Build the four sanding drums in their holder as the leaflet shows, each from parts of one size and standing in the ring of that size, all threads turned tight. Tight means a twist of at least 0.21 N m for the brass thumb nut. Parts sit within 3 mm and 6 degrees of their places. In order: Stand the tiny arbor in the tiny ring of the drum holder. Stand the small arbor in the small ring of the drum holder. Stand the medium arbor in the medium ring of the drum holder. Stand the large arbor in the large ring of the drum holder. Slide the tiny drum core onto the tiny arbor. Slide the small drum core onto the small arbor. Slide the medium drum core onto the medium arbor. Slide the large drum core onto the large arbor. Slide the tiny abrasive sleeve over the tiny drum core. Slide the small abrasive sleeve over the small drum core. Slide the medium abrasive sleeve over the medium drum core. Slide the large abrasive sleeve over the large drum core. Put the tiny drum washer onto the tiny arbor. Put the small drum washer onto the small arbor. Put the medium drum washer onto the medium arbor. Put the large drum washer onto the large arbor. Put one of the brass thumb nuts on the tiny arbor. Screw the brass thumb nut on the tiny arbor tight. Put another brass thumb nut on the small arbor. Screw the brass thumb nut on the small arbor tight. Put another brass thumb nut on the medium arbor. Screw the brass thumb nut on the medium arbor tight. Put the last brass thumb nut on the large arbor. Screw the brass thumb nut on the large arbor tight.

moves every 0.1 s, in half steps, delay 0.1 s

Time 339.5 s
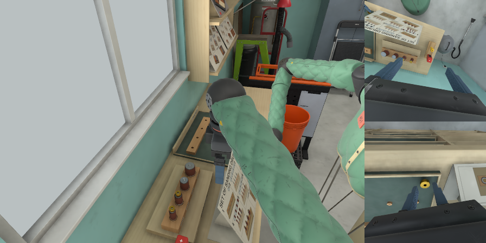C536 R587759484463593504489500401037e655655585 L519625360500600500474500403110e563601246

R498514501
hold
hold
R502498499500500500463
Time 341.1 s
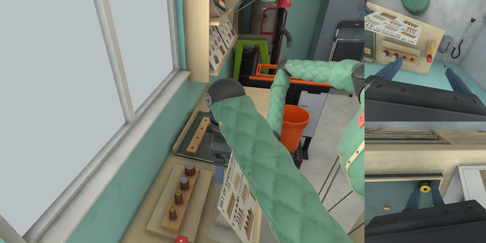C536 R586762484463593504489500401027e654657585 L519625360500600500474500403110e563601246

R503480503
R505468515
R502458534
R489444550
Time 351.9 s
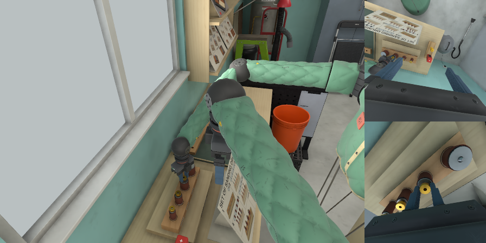C536 R487733440501600499578500562026e569627523 L519625359500600500474500403110e563601246

R503498503501606502500
R503498503501606502500
R502498504500606500500e494506485
R502498504500588500500
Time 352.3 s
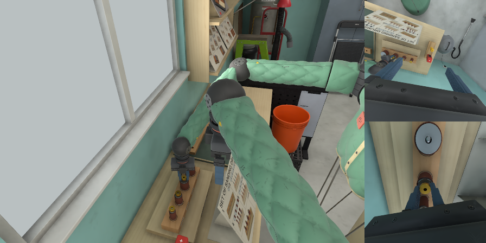C536 R487733440500600499599500487026e569625523 L519625359500600500474500403110e563600246

R503498503500546500500
hold
hold
R503498503500500500511
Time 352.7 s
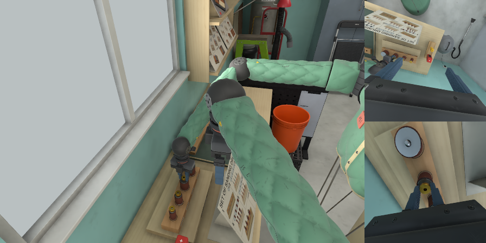C536 R486733440500600499591500458026e569625523 L519625359500600500474500403110e563600246

hold
hold
hold
R502496499501494502500
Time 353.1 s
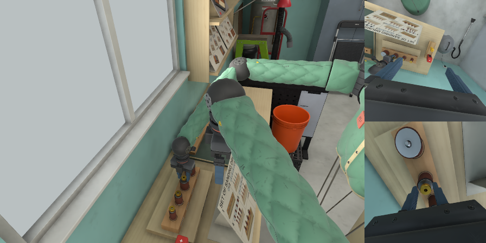C536 R487733440500600499591500458037e569625523 L519625360500600500474500403110e563600246

R502496499501458502500
R504496500500418500500
R503496503500400500500
R503498503500394500500e494512487
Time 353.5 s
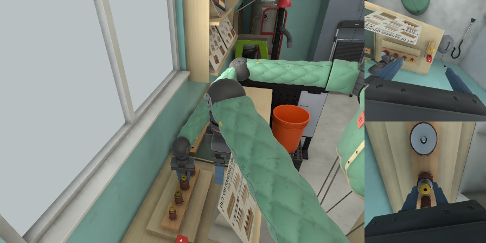C536 R487733440500600499600500498037e569625523 L519625359500600500474500403110e563600245

R503498501500394500500
R503496501500396500500
R503496501500394500500
R503498501500394500500
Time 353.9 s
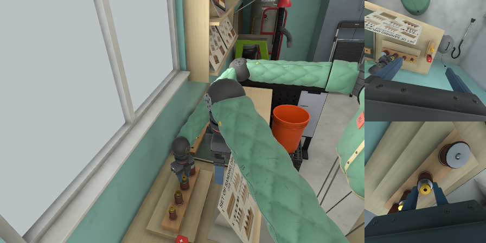C536 R486733440501600499571500571037e569626523 L519625359500600500474500403110e563600246

R503498501500394500500
R503496501500392500500e494514485
R503496503498394501500
R503496501498396501500
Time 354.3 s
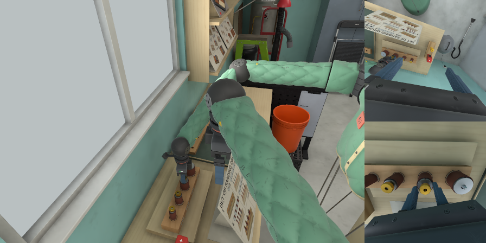C536 R486733440501600500497500600037e569627523 L519625359500600500474500403110e563600246

R503496503500396500500e494512485
R503496501501394502500
R503496501501394502500
R503498501500394500500
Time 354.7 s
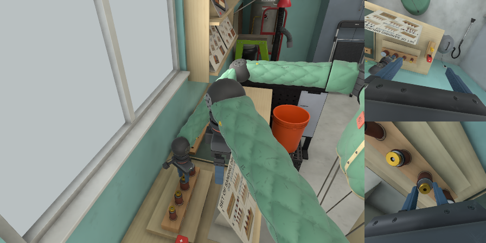C536 R487733440500600500426500567037e569627523 L519625359500600500474500403110e563600246

R503498501499396498500e493510483
R503498503500394500500
R503496501500394500500
R503496501500394500500
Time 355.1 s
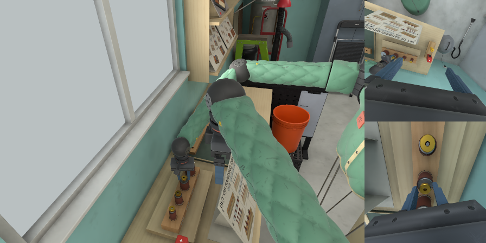C536 R487733440500600501400500494037e569627523 L519625359500600500474500403110e563600246

R503496501498394501500
R503496503500394500500
R503498503500392500500e490510482
R503496501500394500500
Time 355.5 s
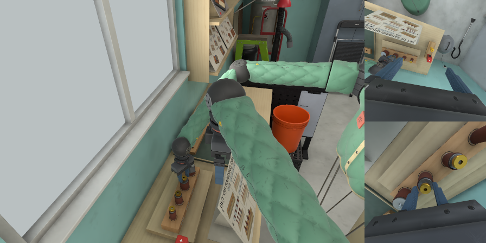C536 R487733440500600501436501423037e569628524 L519625359500600500474500403110e563600246

R503496501500396500500
R503498501500396500500
R503498501500394500500
R503496501500394500500
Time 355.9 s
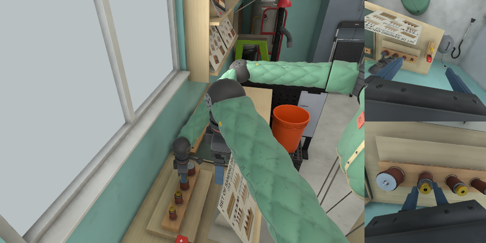C536 R487733440499600500509500400037e569628524 L519625359500600500474500403110e563600246

R503496501500410500463e494510487
R503496501500454500500
hold
hold
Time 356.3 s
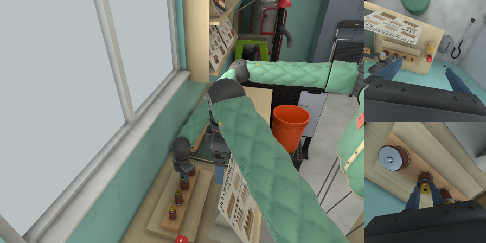C536 R486733440500600500557500418027e569628524 L519625359500600500474500403110e563601246

R503498501500518500500
R503498501500558500500
R503498503500592500500
R503498503500602500500e494508485
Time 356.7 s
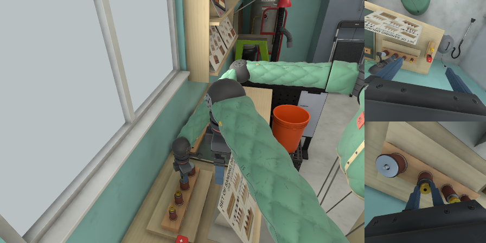C536 R486733440500600500531501405026e569628524 L519625359500600500474500403110e563601246

R503498501500604500500
R503498501500606500500
R503498501501608502500
R503498503501608502500e494512487
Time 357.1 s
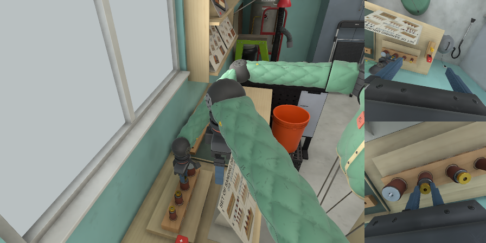C536 R487733440500600501454501411026e569628523 L519625359500600500474500403110e563600246

R503498503498606501500
R503498503498606501500e494506487
R503498501500604500500
R503498501500604500500
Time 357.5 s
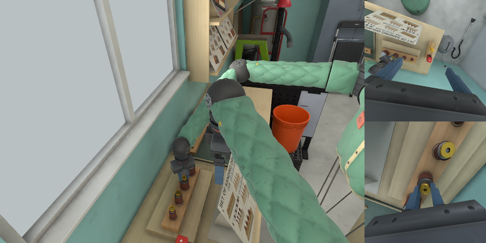C536 R487733440500600500404501472026e569627523 L519625359500600500474500403110e563600246

R503498501501606502500
R503498503500608500500
R503498503500608500500
R503498503500604500500e490504482
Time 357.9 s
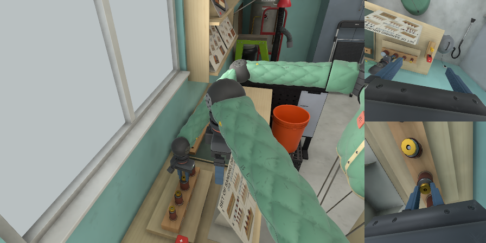C536 R487733440501600500414501550026e569628523 L519625359500600500474500403110e563600246

R503498501502604499500
R503498501502606499500
R503498501501606502500
R503498503501604502500
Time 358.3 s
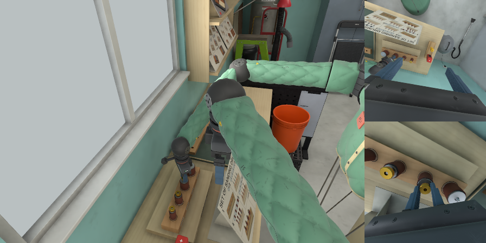C536 R487733440501600499476501597026e569627523 L519625359500600500474500403110e563600246

R503498503500606500500
R503498501500604500500
R503498501502608499500e493506483
R503498501500606500500
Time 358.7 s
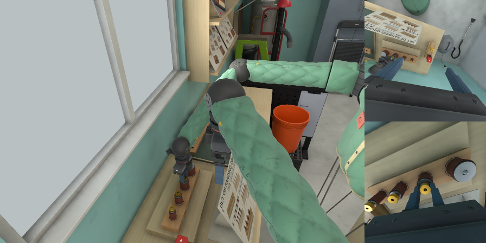C536 R487733440500600499553501585026e569627524 L519625359500600500474500403110e563600246

R503498501500606500500
R503498501500604500500
R503498501500608500500e489508481
R503498501500606500500
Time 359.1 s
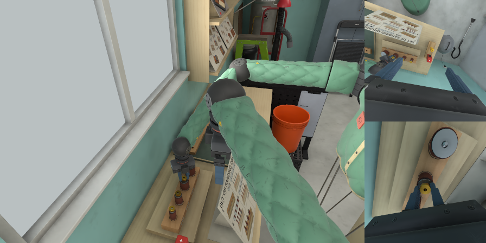C536 R487733440500600499598501520026e569626523 L519625359500600500474500403110e563600246

R503498501500602500500
R503498501500574500500
R503498501500530500500
hold
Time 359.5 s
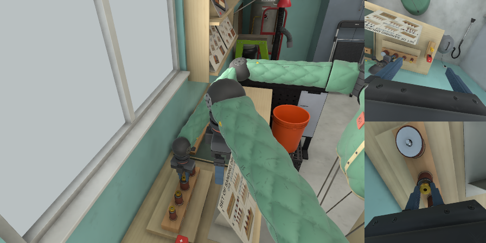C536 R487733440499600500591501459026e569625523 L519625359500600500474500403110e563601246

hold
R503498501500500500511
hold
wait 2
R503496503500486500500
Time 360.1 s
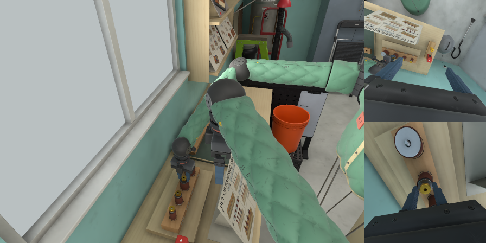C536 R487734440499600500591500458037e569625523 L519625359500600500474500403110e563601246

R503496503500446500500
R503496501500410500500e494510485
R503496501500398500500
R503496501500394500500
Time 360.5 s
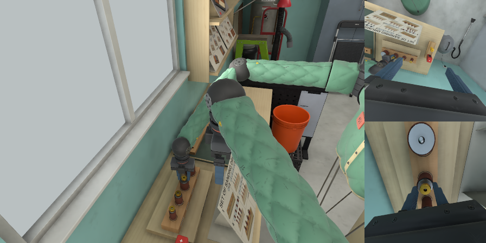C536 R487734440500600500600500494037e569625523 L519625359500600500474500403110e563600246

R503498501500394500500
R503498501500394500500
R503498503500394500500
R503496503500394500500e494514487
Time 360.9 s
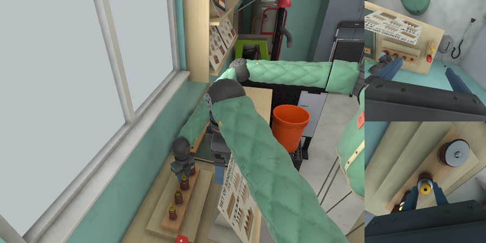C536 R486734440500600500574500568037e569627523 L519625359500600500474500403110e563600246

R503496501500394500500
R503496501500394500500
R503498501498392501500
R503496501498394501500e494510487
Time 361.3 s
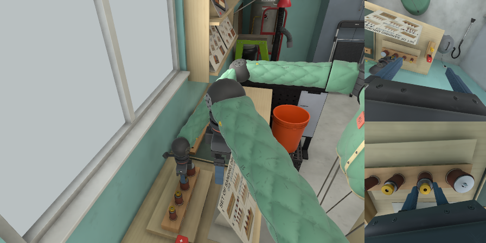C536 R487734440501600500503500600037e569627523 L519625359500600500474500403110e563600246

R503496503500394500500
R503496501500392500500
R503498501500396500500
R502496504500396500500
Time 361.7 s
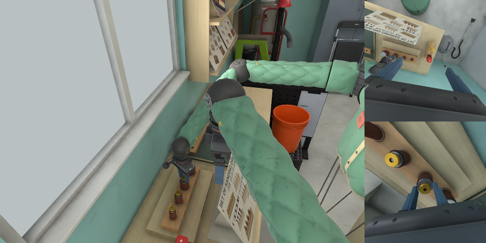C536 R487734440501600500429501570037e569627523 L519625359500600500474500403110e563600246

R503496503500394500500
R503498501500394500500e494510485
R503498501500396500500
R503496501500396500500
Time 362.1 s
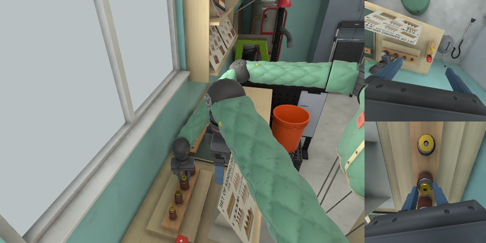C536 R487734440501600501400501497037e569628523 L519625359500600500474500403110e563600246

R503496501500394500500
R503496501500394500500e494510487
R503498501500394500500
R503496501500394500500
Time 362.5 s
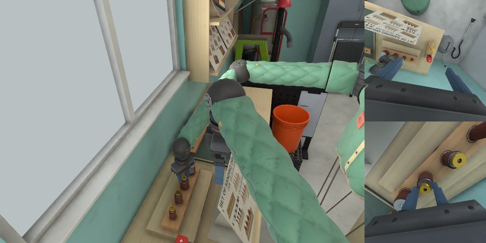C536 R487734440500600501432501427037e569628523 L519625359500600500474500403110e563600246

R503496501500394500500
R503496501500394500500e494510487
R503498501500394500500
R503498501500394500463
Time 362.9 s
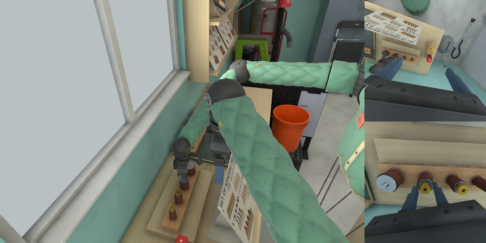C536 R486733440499600501496501400037e569628524 L519625359500600500474500403110e563600246

R503498503500422500500
R503496503500464500500
hold
hold
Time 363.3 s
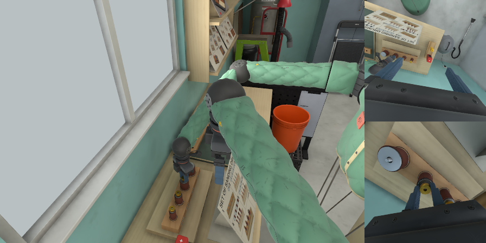C536 R486734440499600500557500418027e570629524 L519625359500600500474500403110e563600246

R503496501500528500500
R503496501500572500500e489508481
R503496501500598500500
R503496501500604500500
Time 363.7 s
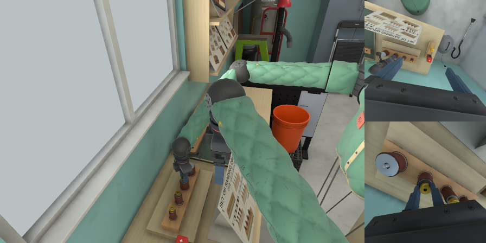C536 R486734440499600500535500406027e569628524 L519625359500600500474500403110e563601246

R503496503500606500500
R503496503500606500500e494510485
R503496503500606500500
R503496501501608502500
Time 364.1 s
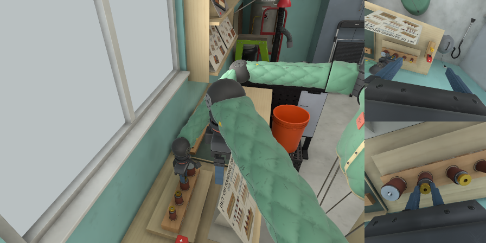C536 R487734440500600501458501409027e569628524 L519625359500600500474500403110e563601246

R503496501501608502500
R503496501500608500500e493506483
R503496503500608500500
R503496501501610502500
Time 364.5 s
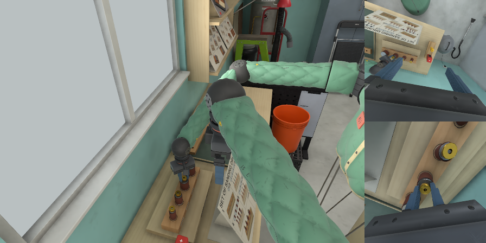C536 R487734440501600501405501468027e569628523 L519625359500600500474500403110e563600246

R503496501501610502500
R503496501500610500500
R503496501500608500500e494506485
R503496501501606502500
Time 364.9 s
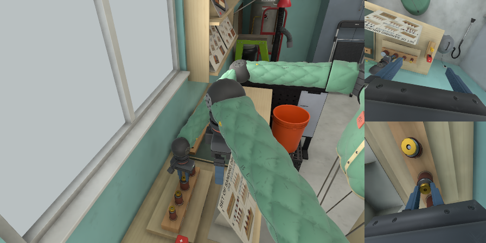C536 R487734440501600500413501550027e569628523 L519625359500600500474500403110e563600246

R503496501501606502500
R503496501500608500500
R503496501500604500500
R503496501500604500500e490510482
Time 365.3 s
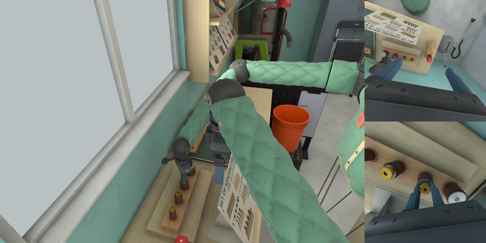C536 R487734440501600500476501597027e569628523 L519625359500600500474500403110e563600246

R503496501500606500500
R503496501500608500500
R503496501500608500500
R503496501500608500500e489504481
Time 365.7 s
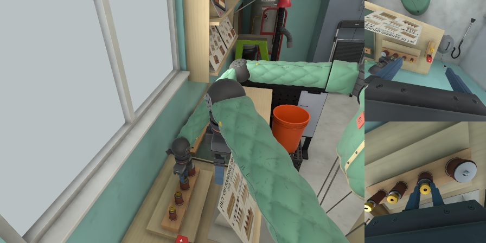C536 R487734440500600499552501585027e569627523 L519625359500600500474500403110e563600246

R503496501500604500500
R503496501500606500500
R503496503500604500500
R503496503500606500500
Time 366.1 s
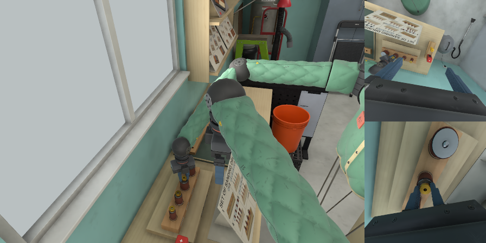C536 R487734440500600499598501521027e569626523 L519625359500600500474500403110e563600246

R503496503500594500500
R503496501500554500500
hold
hold
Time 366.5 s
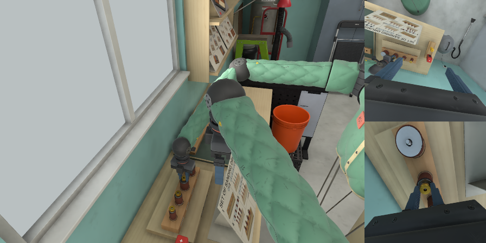C536 R487734440499600499591500459027e569626523 L519625359500600500474500403110e563600246

R503496501500500500511
hold
hold
hold
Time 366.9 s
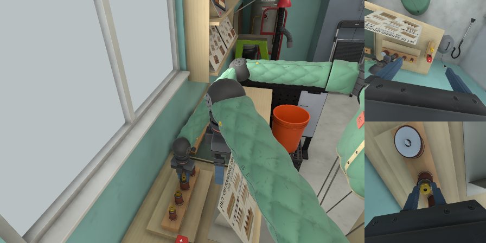C536 R486734440499600500591500458037e569626523 L519625359500600500474500403110e563600246

R503498503500498500500
R503498503500468500500
R503498501500426500500e494510485
R503496501500400500500
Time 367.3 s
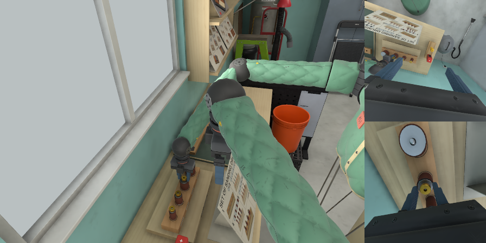C536 R487734440500600499597500476038e569626523 L519625359500600500474500403110e563600246

R503496501500396500500
R503498501500394500500
R503498501500392500500
R503496501500394500500
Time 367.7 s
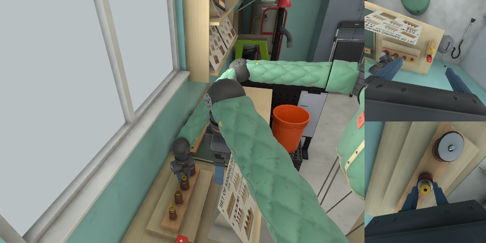C536 R486734440500600499585500552038e569627523 L519625359500600500474500403110e563600246

R503496503500396500500e494508485
R503496503500392500500
R503496501498394501500
R504498500498396501500
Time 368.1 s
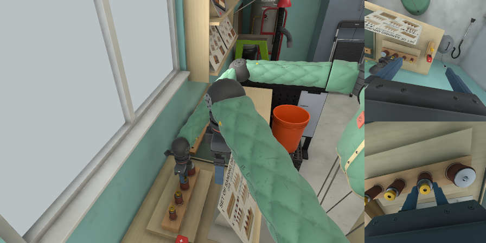C536 R487734440501600500522500598038e569627523 L519625359500600500474500403110e563600246

R503496501500394500500
R501496502501396502500
R501496502500396500500e494512485
R503496503500394500500
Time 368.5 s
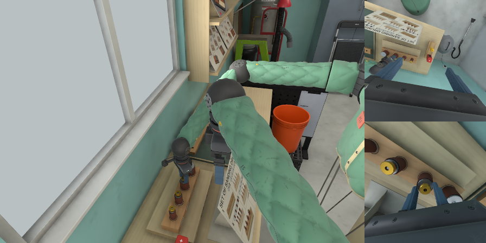C536 R486734440501600500445500584038e569628523 L519625359500600500474500403110e563600246

R503496501500392500500
R503496501500396500500e494510485
R503498501500392500500
R503496501498392501500
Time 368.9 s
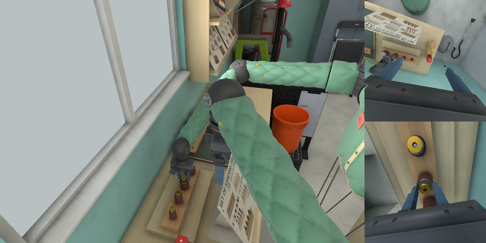C536 R486734440501600501402500518038e569628523 L519625359500600500474500403110e563600246

R503498501500396500500
R503498503500396500500e494512487
R503496501500396500500
R503496501500394500500
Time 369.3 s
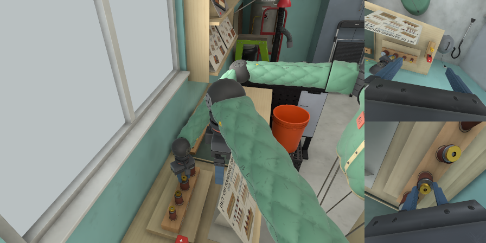C536 R486734440500600501419500441038e569628523 L519625359500600500474500403110e563600246

R503498501500396500500
R503498503500392500500e494510487
R503496501500396500500
R503496501500394500500
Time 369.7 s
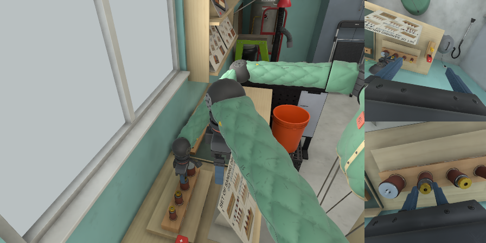C536 R486734440499600500476500403038e569628524 L519625359500600500474500403110e563600246

R503498501500392500500
R503496501500406500463
R503496501500444500500
hold
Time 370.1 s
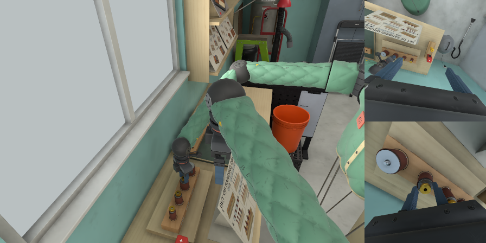C536 R486734440499600500551500414038e570629524 L519625359500600500474500403110e563600246

hold
R503498503500510500500e494506485
R503498503500550500500e494506485
R503498503500588500500
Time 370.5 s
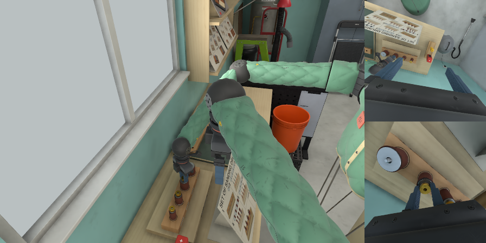C536 R486734440499600500552500415027e570629524 L519625359500600500474500403110e563600246

R503498503500604500500
R503498503500604500500
R503498501500604500500e489510481
R503498501500604500500
